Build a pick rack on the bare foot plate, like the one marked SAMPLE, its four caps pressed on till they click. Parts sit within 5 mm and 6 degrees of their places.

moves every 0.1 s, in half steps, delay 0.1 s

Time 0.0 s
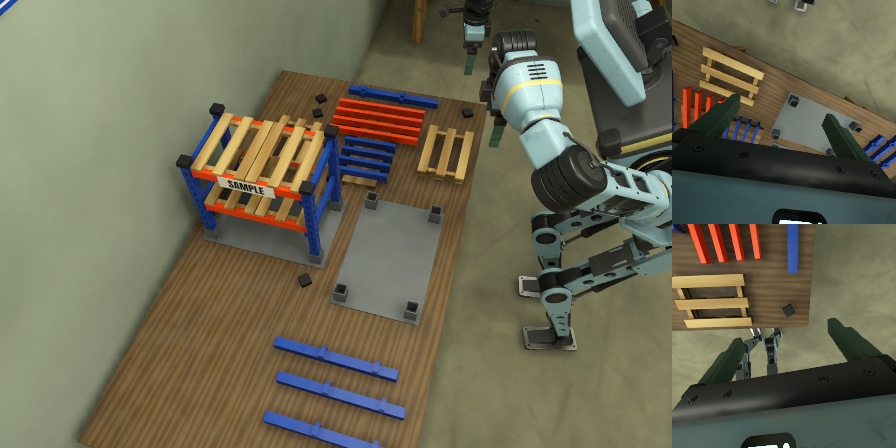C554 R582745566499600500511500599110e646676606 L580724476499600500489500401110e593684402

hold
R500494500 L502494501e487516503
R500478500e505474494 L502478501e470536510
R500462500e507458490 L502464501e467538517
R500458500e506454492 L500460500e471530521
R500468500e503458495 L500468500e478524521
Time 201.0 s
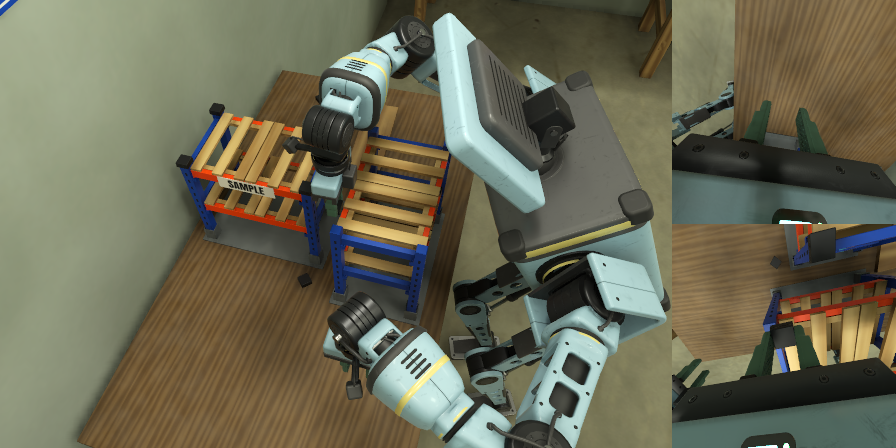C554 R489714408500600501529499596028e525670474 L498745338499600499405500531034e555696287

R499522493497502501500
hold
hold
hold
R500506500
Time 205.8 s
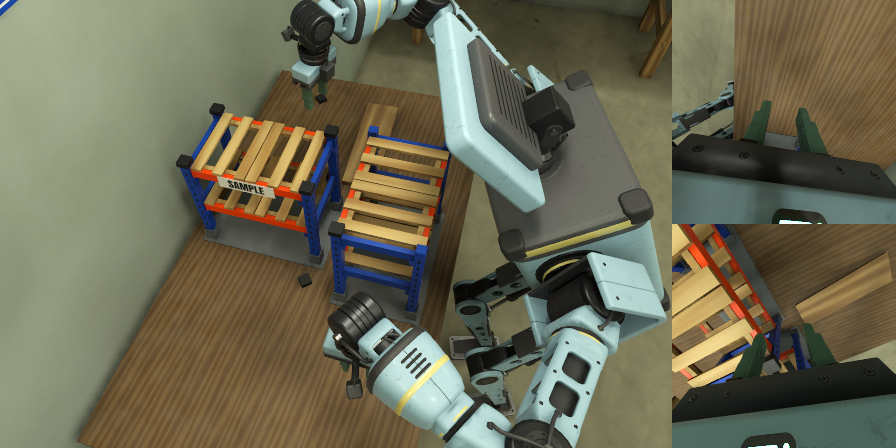C554 R476716501494600506557498582050e543680536 L498744338499600499405500531034e555696287

R488540622506514505500
R491544621508516506500
R492548619508516506500
R494552618508516506500
R495554616508516506500
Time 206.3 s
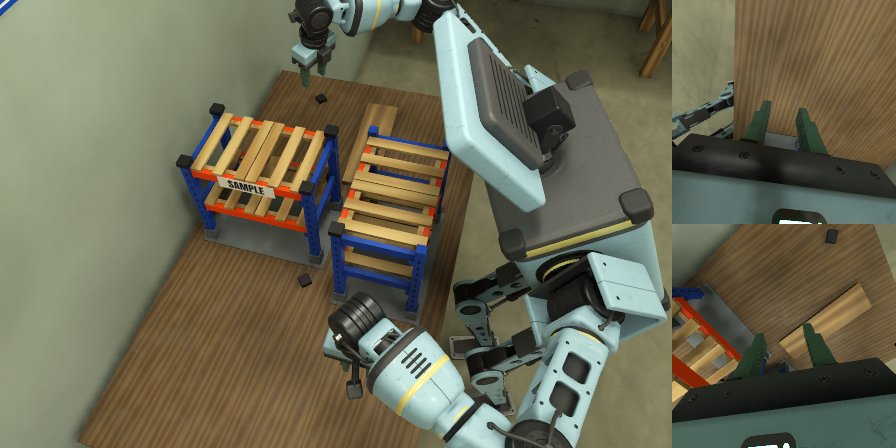C554 R474729535490599514569497573050e551692548 L498745338499600499405500531034e555696287

R498558615508516506500
R497560613507514508500
R499566609507514508500
R499572605507516508500
R499580600505516507500
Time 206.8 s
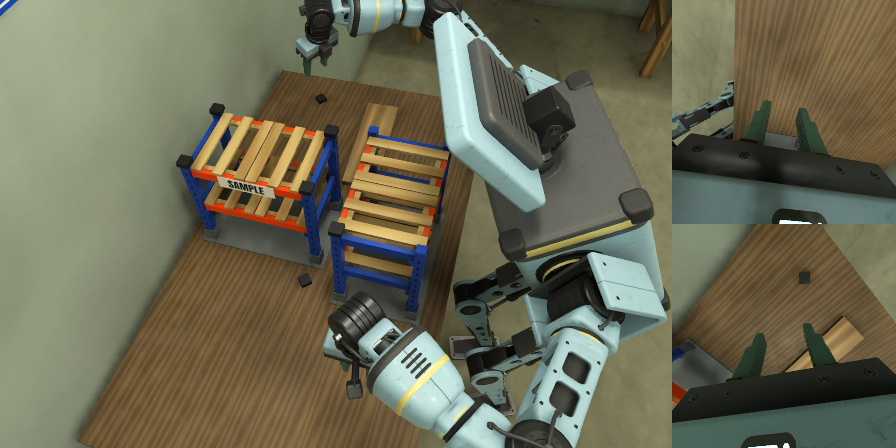C554 R473745563487597521578497563050e556700554 L498745338499600499405500531034e555696287

R500586594505514507500e505526507
R501594583505512507500
R500600572504512509500
R499604555505510507500
R499600538504508506500
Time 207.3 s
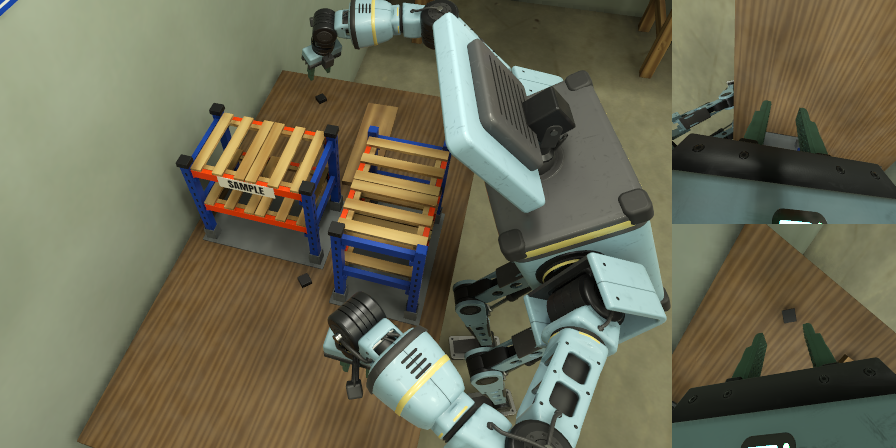C554 R473771586484595527586500552050e557709555 L498745338499600499405500531034e555696287

R498580517
R498554504501502503500e489510495
R498526499
hold
hold
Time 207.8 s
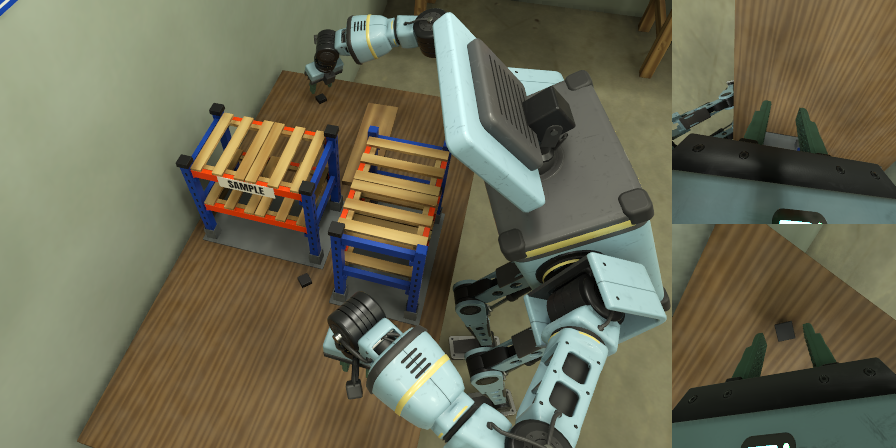C554 R473786590483594529587501549050e554714554 L498745338499600499405500531034e555696287

hold
R498514499
R498528499
R498536499
R500538500500498500500
R501532498
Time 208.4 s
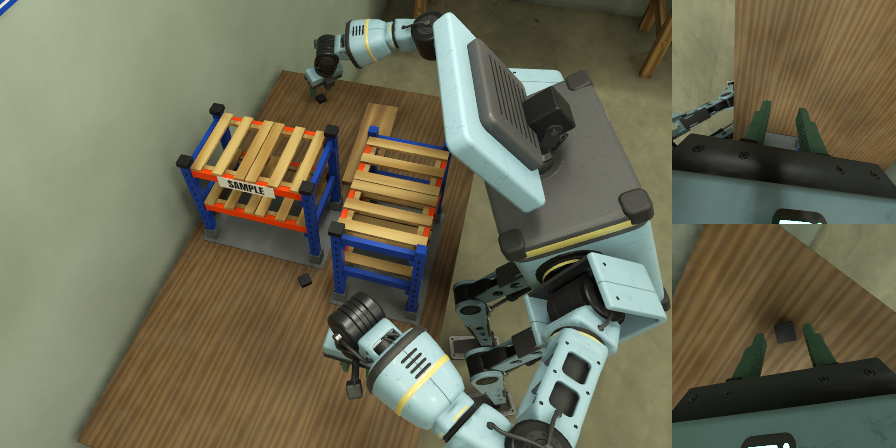C554 R472791590483594529587501549050e552717554 L498745338499600499405500531034e555696287

R501524498
R500514500
hold
hold
R500498500500500500460
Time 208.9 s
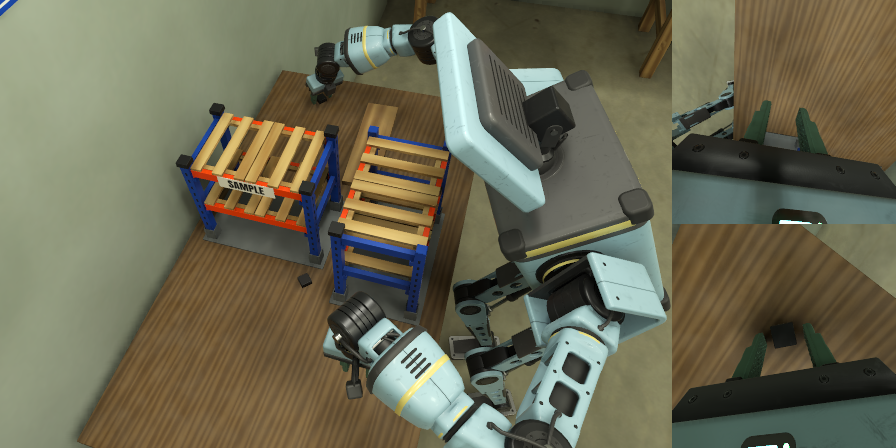C554 R473797590482594529587501550050e551719553 L498745338499600499405500531034e555696287

R500500500500500500460
R500500500500500500460
R500500500500500500466
hold
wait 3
R500482500
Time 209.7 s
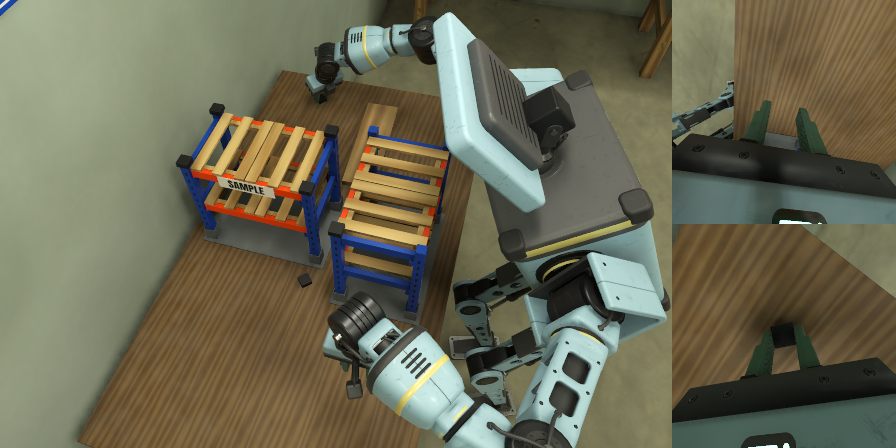C554 R472797590482594529587501550028e551719553 L498745338499600499405500531034e555696287

R500464500
R500452500
R500448500
R500456500
R500470500
